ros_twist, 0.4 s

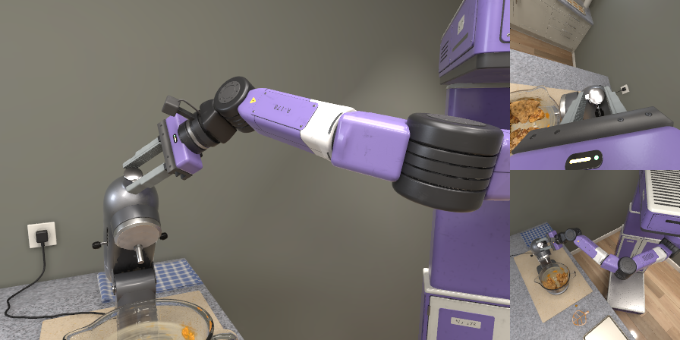R 442 -825 484, 6 -85 -52, -48 -48 73, 43. Camera 1066 -340 629, -92 -35 -17, -35 94 0

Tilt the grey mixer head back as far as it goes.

twist: {linear: {x: -0.039, y: -0.038, z: 0.017}, angular: {x: 0.08, y: -0.08, z: 0.01}}
gripper: {position: 0.036}
